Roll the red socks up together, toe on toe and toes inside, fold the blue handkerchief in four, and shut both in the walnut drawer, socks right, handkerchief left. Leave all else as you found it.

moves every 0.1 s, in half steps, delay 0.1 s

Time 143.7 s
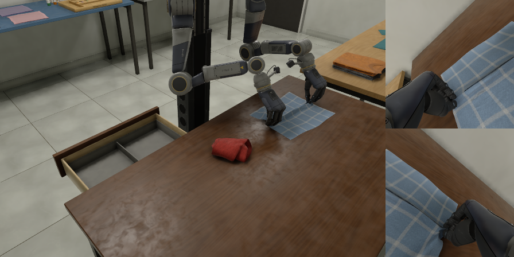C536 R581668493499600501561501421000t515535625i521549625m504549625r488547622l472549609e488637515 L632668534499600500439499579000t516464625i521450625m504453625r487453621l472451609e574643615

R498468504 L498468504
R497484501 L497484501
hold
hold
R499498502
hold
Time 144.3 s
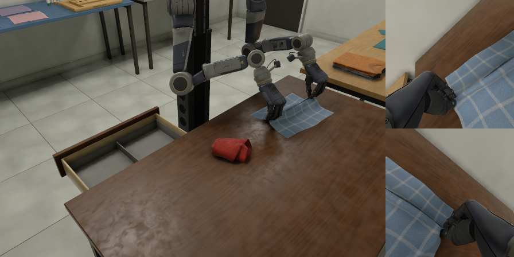C536 R581663494500600500561500421000t515536625i521550625m504548625r488547622l472549609e490636513 L632663534500600500439500579000t516461625i522449626m503453625r487453621l472451609e577642615

hold
hold
R496486503 L496486505
R493470506 L494468508
R490446513499500497500e507490481 L492444512499500497500
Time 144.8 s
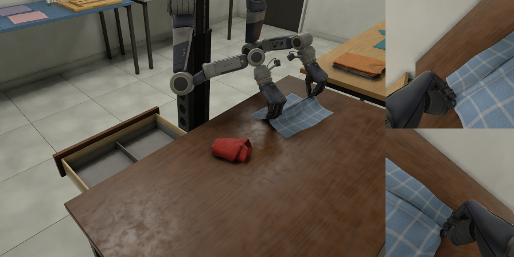C536 R581661494500600500561500421000t515536625i521550625m504548625r488547622l472549609e490636513 L632661535500600500439500579000t516461625i522449626m503453625r487453621l472451609e577642615

R488424516 L488424516
R485412517498500499500 L484414519498500499500e558490508
R484410519498500499500 L484410519498500499500e573486506
R484410519498500499500 L486410520498500499500e580480498
R485414517498500499500 L485414517498500499500e583474493
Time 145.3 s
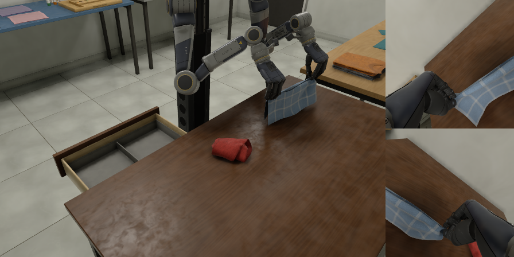C536 R578640498502600498561498421000t515536625i521550625m504548625r488547622l472549609e495632506 L629640539502600498439502579000t516461625i522449626m503453625r487453621l472451609e589640616

R490438513 L490436513
R494468508 L494466508502500501500
R501504498503500504500 L501504498504500502500
R508530488505500504500 L508532488505500504500
R515542478506500505500 L515542478506500505500
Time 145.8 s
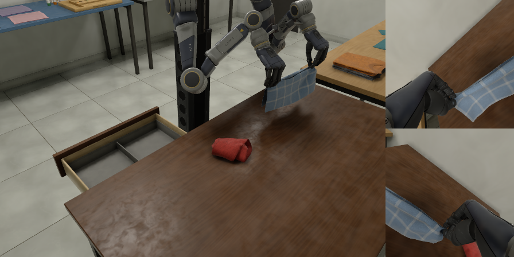C536 R577631500500600499561499421000t515536625i521550625m504548625r488547622l472549609e502627500 L628631541501600499438501579000t516461625i522449626m503453625r487453621l472451609e602636614

R521542470508500506500 L523542471508500506500
R526542464510500507500 L528542464510500507500
R530544459512500508500 L530544459511500510500
R533548458511500510500 L532548460511500510500
R532554460511500510500e516486485 L532552460511500510500
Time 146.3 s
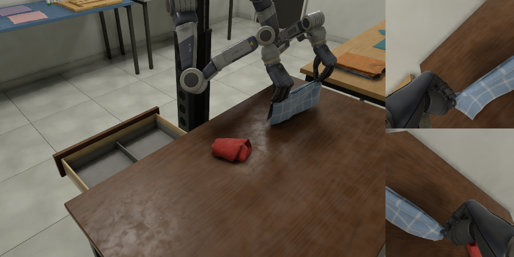C536 R583643491493599508561511421000t515536625i521550626m504548625r488547622l472549609e501627500 L635643532493599509439489578000t516461625i522449626m503453625r487453621l472451609e607634611

R530556459512500508500e517484484 L530554459511500510500
R530554459514500509500 L530554459512500508500
R531548457512500508500 L530550459512500508500
R531544457510500507500 L533546458510500507500
R530540459510500507500 L533540458508500506500
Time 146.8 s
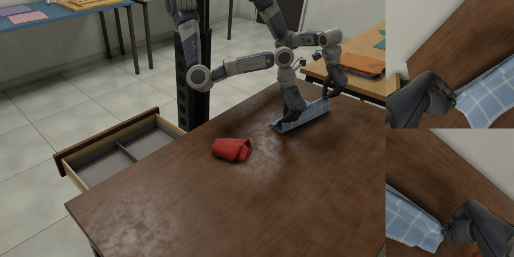C536 R593659478483596521559527424000t515536625i521550626m504549625r488547622l472549609e509621496 L644659519483596521441473576000t516461625i522449626m503453625r487453621l472451609e617627600

R530536459508500506500 L530536459508500506500
R530534459508500506500 L530534461507500508500e527462453
R527532462508500506500 L528532464508500506500
R520524472505500504500 L521524474507500503500
R512514484504502502500 L512514484
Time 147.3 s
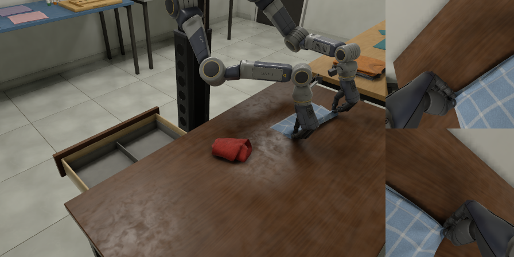C536 R600667469477593529557537427000t515536625i521550626m504549625r488547622l472549609e519615494 L652668510478593529443463574000t516461625i522449626m503453625r487453621l472451609e622619589

Rt501514496 L505504494500500500500
R498500499
R497500501498500499500
Ri499492497
hold
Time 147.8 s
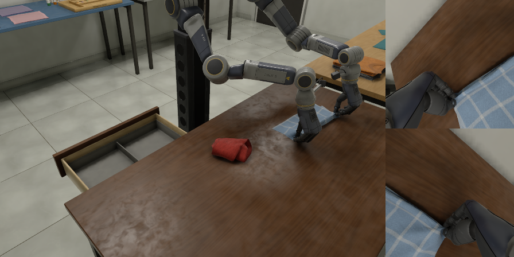C536 R602669467477593530557537427000t515537625i521551626m504549625r488547622l472549609e522612494 L653669508477593530443463573000t516461625i522449626m503453625r487453621l472451609e623617586

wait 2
Rt501514496 L496498503
hold
L497500501
Rm500496498
L497498501
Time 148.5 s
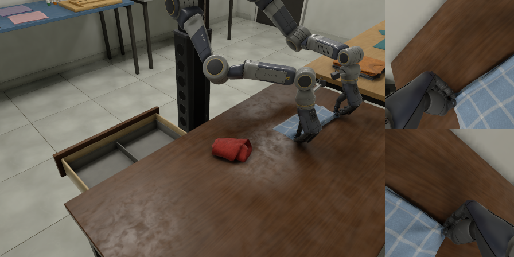C536 R602669467477593530557537427000t515538625i521551626m504549626r488547622l472549609e522613494 L653669508477593530443463573000t516461625i522449626m503453625r487453621l472451609e623617586

hold
Rt501510497i499494498m500500499r499504501l499503501 Lt500491497i499504499m501499500r500496501l499496501
R497496501t500493500i500511502m500515502r498518502l497516503 L497496501t500508500i500488501m500489501r499485503l496484503
R501494498t500475500i500526501m500534502r498534501l499531502 L501494498t499526501i500470501m500470503r498469502l499472503
R504490491t500469500i500532500m501535500r499531500l502530500 L506490492t500532500i500466499m500463500r499464499l501465499
R512486484t500475499m501523498r501519498l502521497 L512486484t500526500i499476499r501474498l502478498
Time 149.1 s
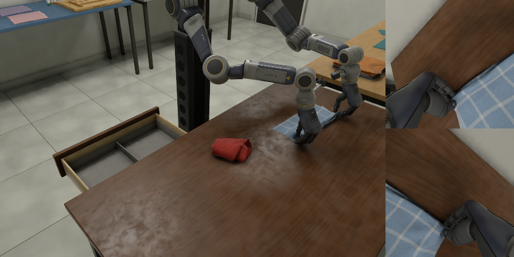C536 R602668467477593530557537427016t515531625i521560628m503564627r486564624l469565613e522612494 L653668508477593530443463573014t515469625i521437627m503441627r486438624l469436612e623617586

R517484477498500499500i500515498m500510498r502510498l502510498 L516482476498500499500t500513499i499489498r502488498l502490498
R517474477494498495500m500503499r502507499l501507498 L516474476494500495500r501496499l502495498
R511462485485498489500i500504499 L510462483485500489500
R504458500483492485500l500505499 L499458488482508487500m500499500r500499500
R501464521485480484500 L486464491481520489500
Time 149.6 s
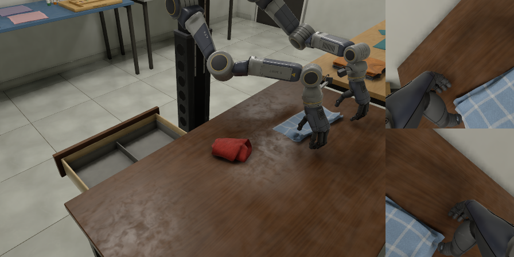C536 R606663461481595524559531425066t515506624i521587626m504588625r488587622l472588610e525609493 L657663502481595525442469575066t515494625i521413625m504413625r487412622l473413610e624614583

R502474538490464484500e462522495 L474474490483536494500l499496499
R503488555494450488500 L465488486486550498500
R503498563498442490500 L458496482489558499500
R504500566500440491500 L457498484491560500500
R502500565500440491500 L457500484493560501500e506490492
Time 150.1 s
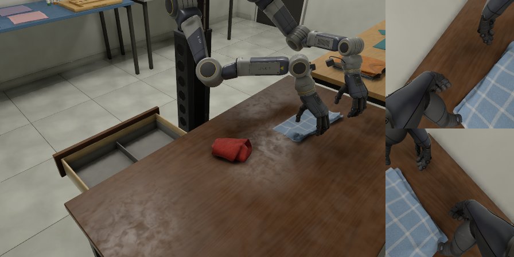C536 R608657472487599511585516450067t515506624i521588625m504588625r488588622l472590609e515615493 L651657498493599515472484595067t515495624i521412625m504412625r487412622l473410609e623617588

R501498567500440491500 L457500484492560503500
R503498568500440491500 L457498484490562502500
R503500568499438493500 L455498483491562500500
R502504565499438493500e503498499 L455502483491560500500
R502510565500440491500e506498501 L457508484490560502500
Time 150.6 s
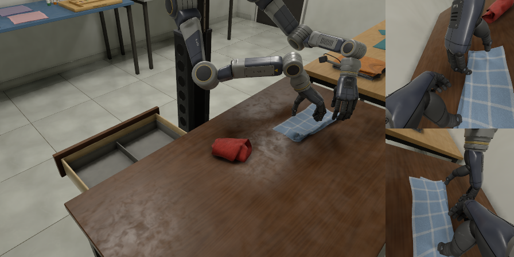C536 R610657492492600503599508510067t515506624i521588625m504588625r488588622l472590609e513618494 L638658493499600509534492594067t515495624i521412625m504412625r487412622l472410609e624614582

R501512563500442491500 L459512485491560500500
R501514563500442491500 L461514484491558500500
R500514551499452493500 L467514486493548501500
R500510538500466496500 L475510493496534500500
R499504522499480497500 L484504497497520501500
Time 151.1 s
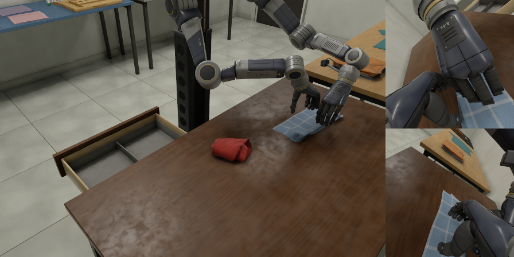C536 R611661506498600499584502554067t515506624i521588625m504588625r488588622l472590609e515619496 L629661488501600502573498568067t515495624i521412625m504412625r487412622l472410609e622610574

hold
hold
hold
hold
L504498511498490499500t500503500i500497500m500497500r500497500l500497499
L510498520498480499500
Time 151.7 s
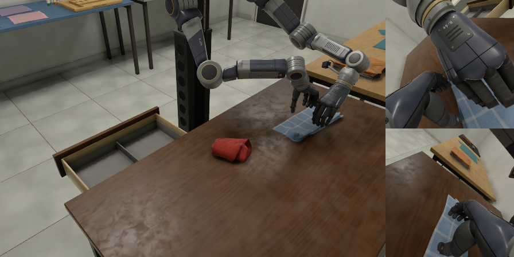C536 R611662509499600499579501561067t515506624i521588625m504588625r488588622l472590609e516619496 L627662488500600500579500561067t515495624i521412625m504412625r487412622l472410609e621609571

R499500502 L520496534498464499500t500502500
L528494544498448499500e503544574
L532494550497440501500
L533494551497438501500
L533496551497436501500
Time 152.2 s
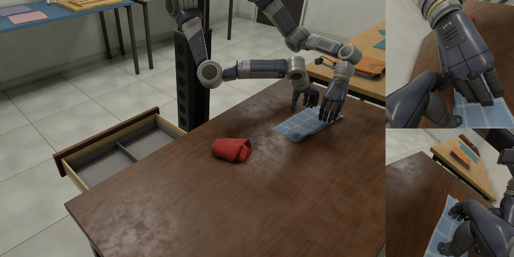C536 R611662509499600499579501561067t515506624i521588625m504588625r488588622l472590609e517618496 L634661497501600499551501586072t515497625i521410625m504409625r487409622l472407608e621620589

L533498551497436501500
L535504552497438501500
L535510552497438501500
L532512550499438502500
L529512547499444502500
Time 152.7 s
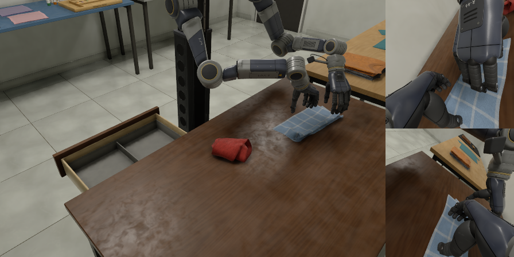C536 R611662509499600499579501561067t515506624i521588625m504588625r488588622l472590609e517618496 L644662510501600496493504600072t515497625i521410625m504409625r487409622l472407608e610632605

L521508534498458499500
L514506522500472500500
L506502512
L500500504501496498500
hold
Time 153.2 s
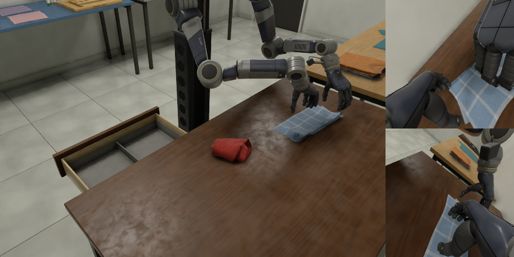C536 R611662509499600499579501561067t515506624i521588625m504588625r488588622l472590609e517618496 L649664519501600496460505591072t515497625i521410625m504409625r487409622l472407608e601637608

hold
L498498499500502500500
R497498501
L497504501498500499500
L495512502496500498500
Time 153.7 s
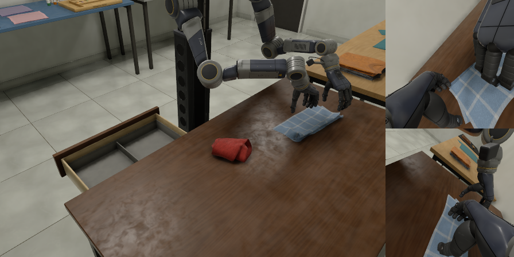C536 R611662509499600499579501561067t515506624i521588625m504588625r488588622l472590609e517618496 L649664518502600496460505591072t515497625i521410625m504409625r487409622l472407608e600637609

L495520502495500497500
L496528503495500497500
L497528501495500497500
L497518501
L497508501
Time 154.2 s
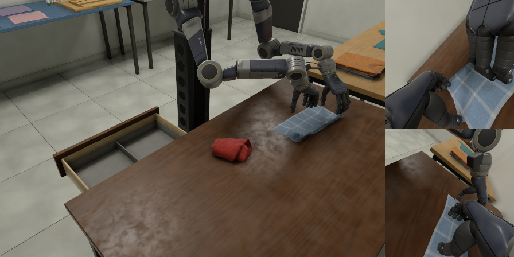C536 R611662509499600499579501561067t515506624i521588625m504588625r488588622l472590609e517618496 L649670518504600491460509591072t515497625i521410625m504409625r487409622l472407608e596639610

hold
hold
Lt500509500i500492500m500492500r500492500l500494497
Lt501516498i500485499m500484500r500487500l500489495
Lt501519497
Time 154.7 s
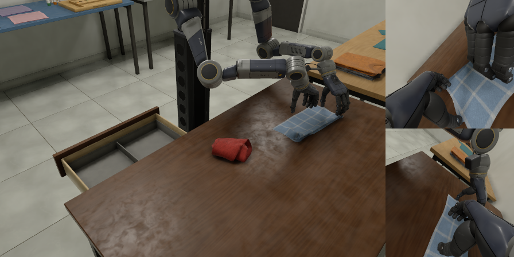C536 R611662509499600499579501561067t515506624i521588625m504588625r488588622l472590609e517618496 L649670518504600491460510591075t515497625i521408625m504408626r487407622l473406608e596639610

Lt501517495r500492500l499492496
Lt501511496
Lt501506497
Lt500501499
Lt500497501
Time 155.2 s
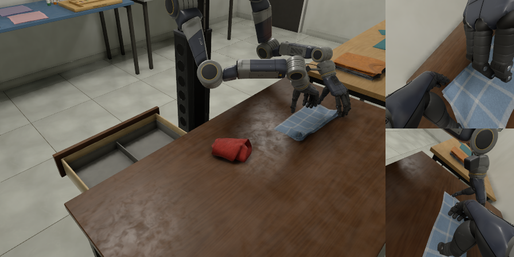C536 R611662508499600499579501561067t515506624i521588625m504588625r488588622l472590609e517618496 L649671518504600491460509591096t516520620i521394624m504394626r487393622l472396602e595639610

Lt500495502
Lt501493502
Lt501493502
Lt502493502
Lt501494502
Lt502494502
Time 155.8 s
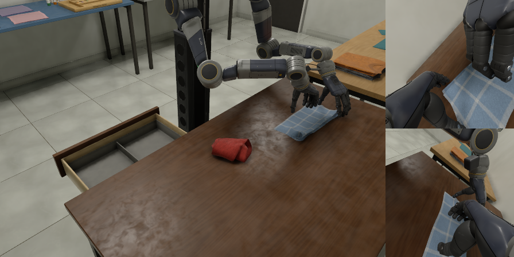C536 R611662509499600499579501561067t515506624i521588625m504588625r488588622l472590609e517618496 L649671519504600491460510591096t517513622i521394624m504394626r487393622l472396602e595639610

Lt499494501
Lt499496501
Lt501498500
Lt502499500
hold
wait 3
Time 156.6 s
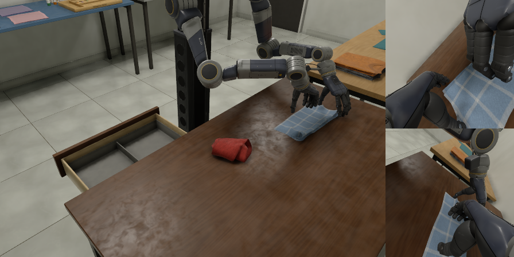C536 R611662509499600499579501561067t515506624i521588625m504588625r488588622l472590609e517618496 L649671519504600492460509591096t518510622i521394624m504394626r487393622l472396602e595639610

hold
hold
hold
Lt500498500
hold
hold
Lt499499501
hold
hold
Lt499499500
hold
Lt499499500
hold
Lt498499500
hold
hold
hold
Lt498499500
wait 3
